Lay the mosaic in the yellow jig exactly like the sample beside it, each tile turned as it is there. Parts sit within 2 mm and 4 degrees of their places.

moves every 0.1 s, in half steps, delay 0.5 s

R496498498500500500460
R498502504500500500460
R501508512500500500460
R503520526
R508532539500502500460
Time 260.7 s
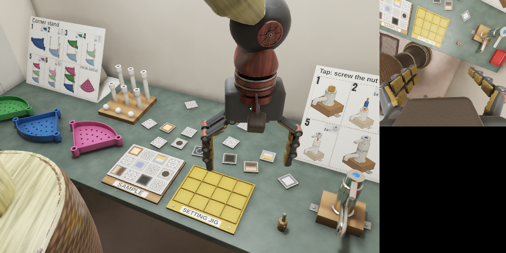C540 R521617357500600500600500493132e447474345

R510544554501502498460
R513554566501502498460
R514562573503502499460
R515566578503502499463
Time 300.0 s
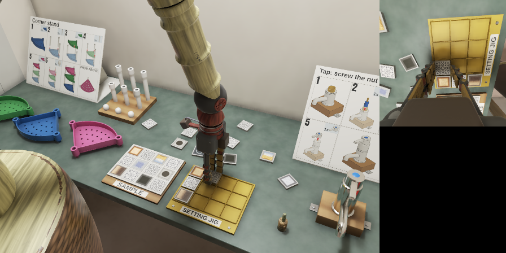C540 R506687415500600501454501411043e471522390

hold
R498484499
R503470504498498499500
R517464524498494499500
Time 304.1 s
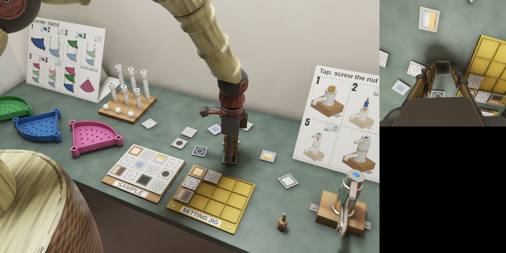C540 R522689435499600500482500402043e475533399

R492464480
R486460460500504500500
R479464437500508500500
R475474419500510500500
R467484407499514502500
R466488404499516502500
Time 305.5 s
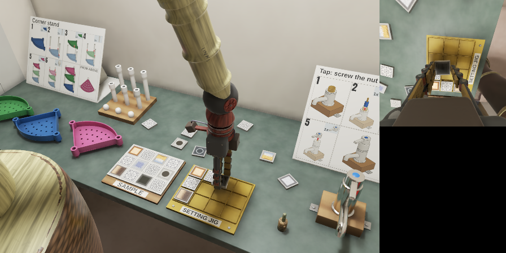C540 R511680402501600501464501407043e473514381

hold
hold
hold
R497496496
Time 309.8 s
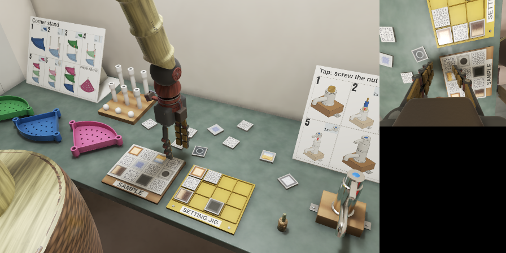C540 R477678438501600500441500419055e451512404

R448500590502508501500
R450500580502508501500
R458500569502508501500
R468500553502506501500
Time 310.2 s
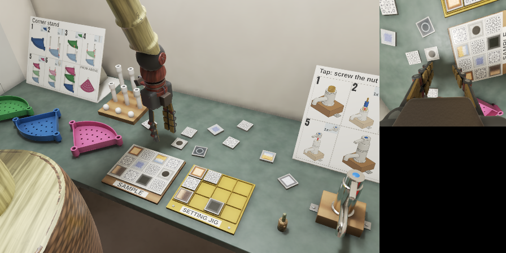C540 R466679458501600499435500424055e441516414

R476500540
R485500522502502501500
R491500509
R496498503
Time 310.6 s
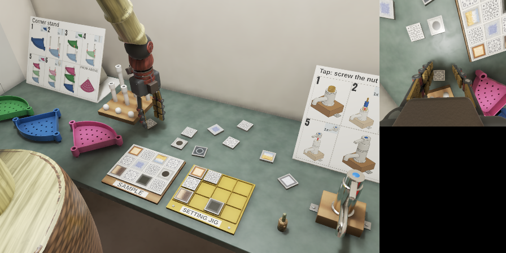C540 R455679477501600499430500429055e433521423

hold
hold
hold
hold
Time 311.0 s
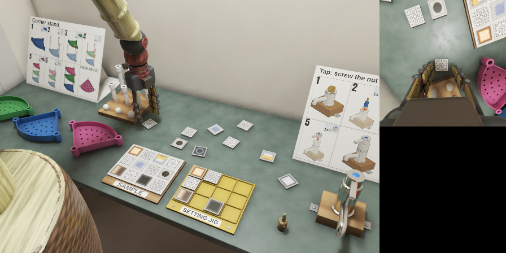C540 R451680485500600499428500431055e429524427

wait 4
R500506500500502500500
R500518500
R500528500502502501500
R502530501502502501500
R501526498
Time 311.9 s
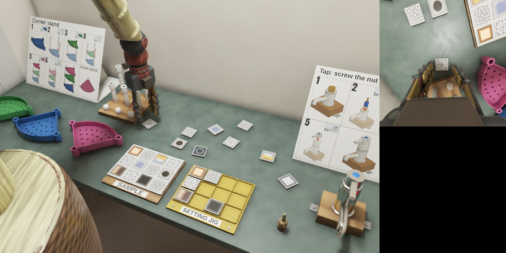C540 R451680485500600500428500431055e429525427

R498520499501500498483
R497512496
Re504512515
hold
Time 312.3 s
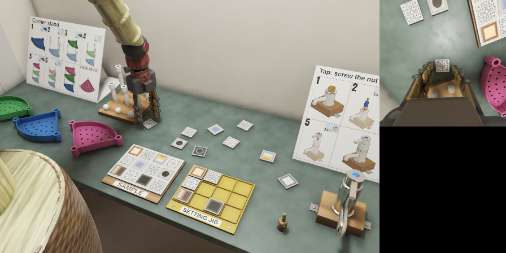C540 R451685486500600500427500432055e430528429

hold
hold
hold
hold
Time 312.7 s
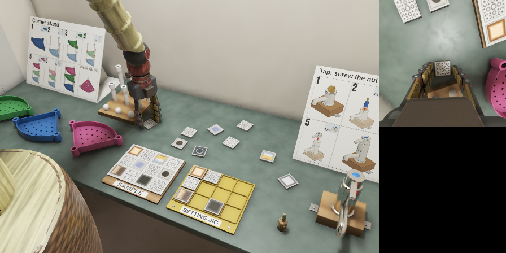C540 R451690486500600500427500432053e430532430

R499486497
R501474494499500502500
R509466478
R520466454500498500500
R531472431500496500500
R538478416498494499500
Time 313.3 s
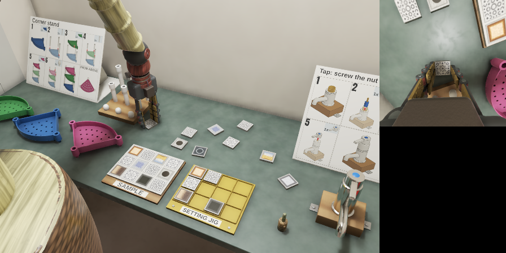C540 R451690486500600500427501432043e430532430

R543484405498492499500
R544486404498490499500
R543490401498488499500
R543492401498488499500
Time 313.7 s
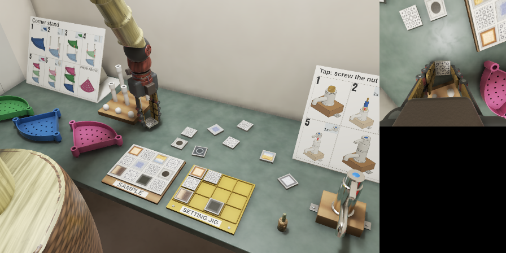C540 R454684481500600500427500431043e432526427

R544494399500490500500
R546492400500490500500
R544494399498488499500
R546496400498488499500
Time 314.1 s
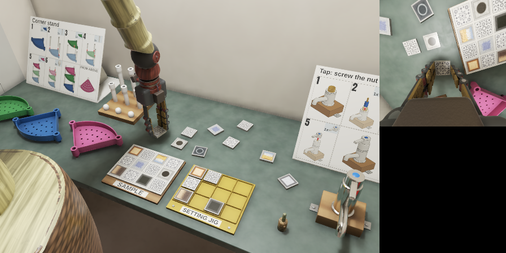C540 R463681462500600500431500427043e439518418

R544498399498488499500
R544498399498488499500
R543500401498488499500
R542502403498490499500
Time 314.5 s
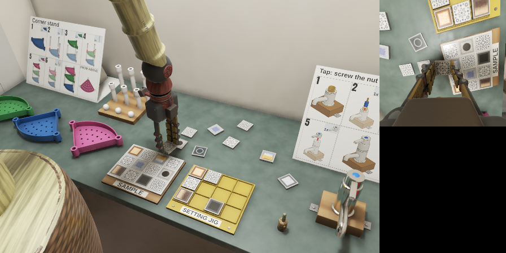C540 R473680440499600501438500422043e448513407

R539502410498490499500
R536504422498490499500
R527506440
R518506458498496499500
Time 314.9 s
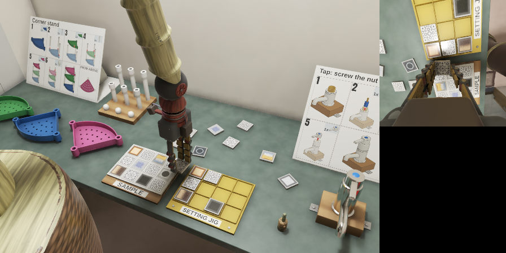C540 R483680419499600501445500416043e458511395

R509506476499496497500
R503504488
R498502495
R499498497500500500500
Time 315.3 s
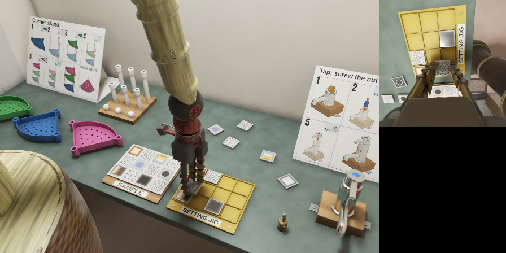C540 R492681400499600500452500412043e467511383

hold
hold
hold
hold
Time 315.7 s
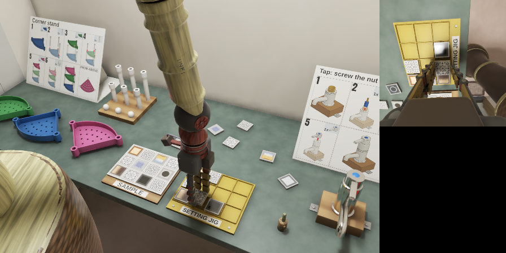C540 R495683394500600500454500411043e470513379

hold
hold
hold
R499502497500498500500
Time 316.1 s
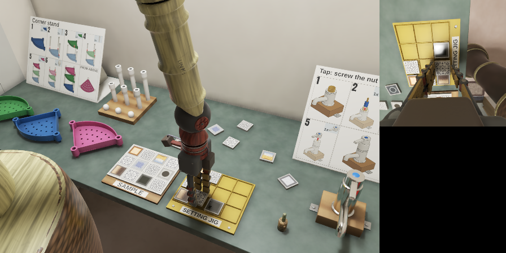C540 R495683393500600500454500411043e470513379

R499506497
R498510499
R498510499
R498510499
R499506497501500498512
R499502497
hold
R498498499
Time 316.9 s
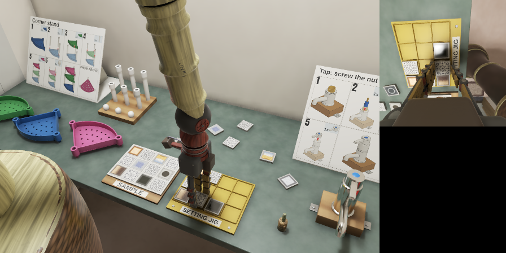C540 R495685393500600500455500411043e471515380

hold
hold
hold
hold
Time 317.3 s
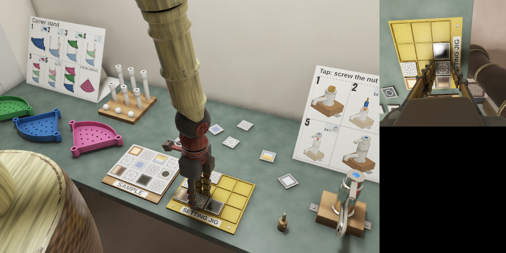C540 R495687393500600500455500411043e471516380

R498484499
R496474503
R497466521
R493466543499500502500
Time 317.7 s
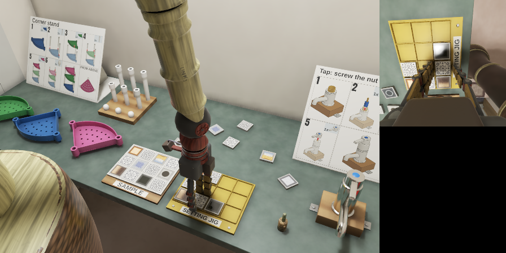C540 R495687393500600500455500411055e471517380

R493472570
R489482588500502500500
R490486599
R488488603502504501500
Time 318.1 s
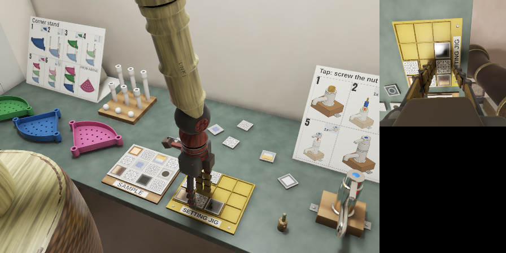C540 R495684394500600500454500411055e470514380

R490490604
R490494604502504501500
R489496606502504501500
R487496605502504501500
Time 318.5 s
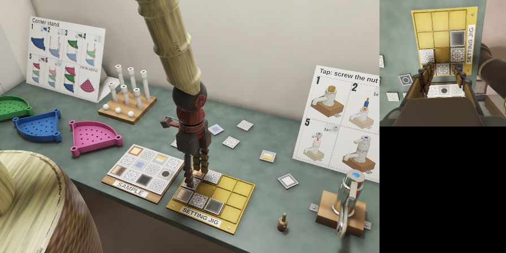C540 R494679411500600499454499411055e465512387

R487498605503504499500
R488498603
R489500592502502501500
R492500581502504501500
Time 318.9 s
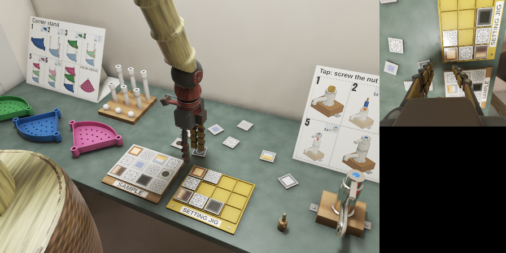C540 R492679434500600499451499413055e459514399

R493502561
R494500544
R496500527
R496500513
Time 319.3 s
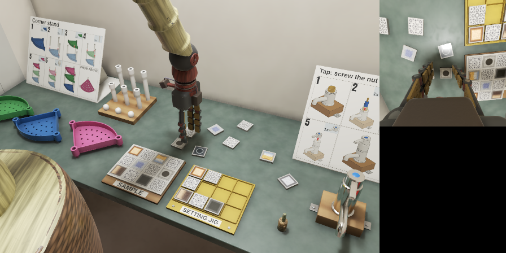C540 R490679457500600499449499414055e454520410

hold
R498496499
hold
hold
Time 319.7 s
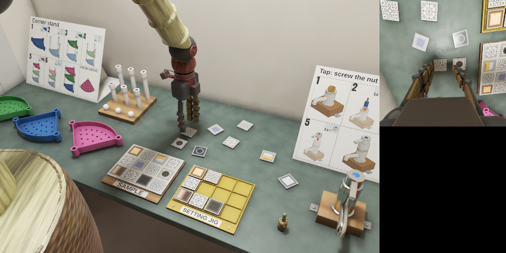C540 R489680470499600499448499415055e452526417

hold
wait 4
R499506497501502498500
R501516498
R500526500
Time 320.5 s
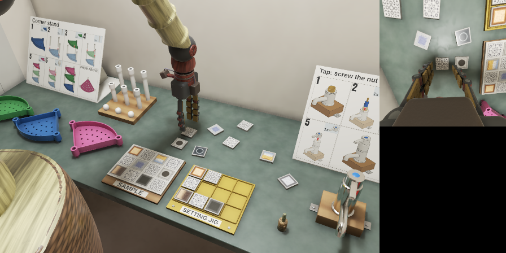C540 R488681471499600500448500415055e451527418

R500528500500502500500
R499528497
R499520497501500498483
R496510498501500498500
R496500498
Re508508511
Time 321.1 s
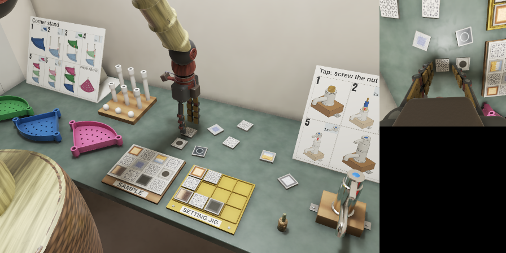C540 R489684471500600500447500415055e452530418

hold
hold
hold
hold
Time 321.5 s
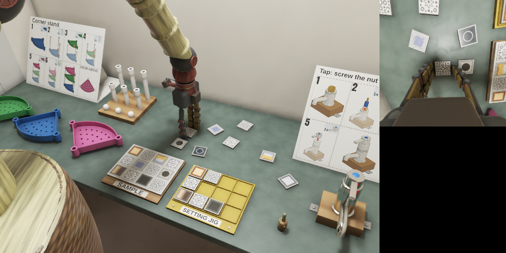C540 R489690471500600500447500415055e453534420

hold
R499486497
R499474493499500502500
R506464474
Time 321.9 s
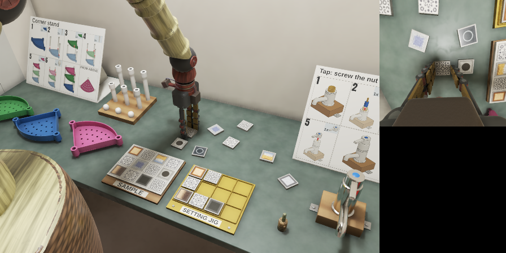C540 R489690471500600500447500415043e453534420

R513464451
R519470427502498501500
R528478409500498500500
R530484397498498499500
R532486396498498499500
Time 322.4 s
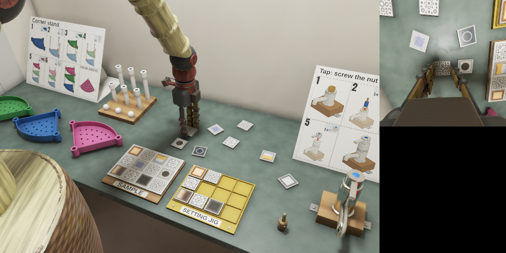C540 R489687470500600500447500415043e453532419

R532490393498496499500
R532492393
R531494390498496499500
R532494391500496500500
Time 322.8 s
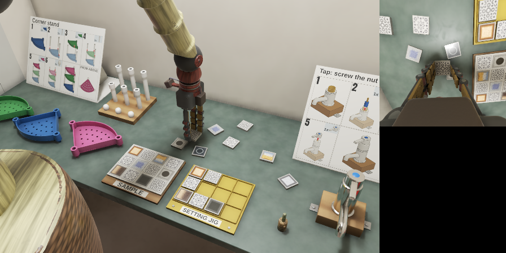C540 R493682456499600501447500415043e457524411

R531496390500496500500
R530498392
R532498393498496499500
R531500395
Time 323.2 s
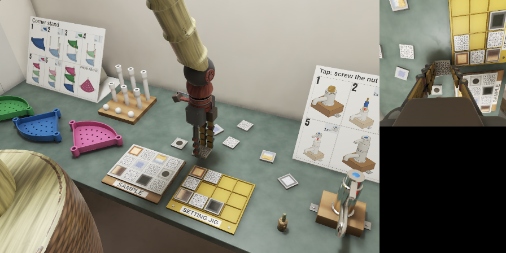C540 R501680433500600500449500414043e463518399

R529504403498498499500
R525504416498498499500
R518506435498498499500
R514506453498498499500
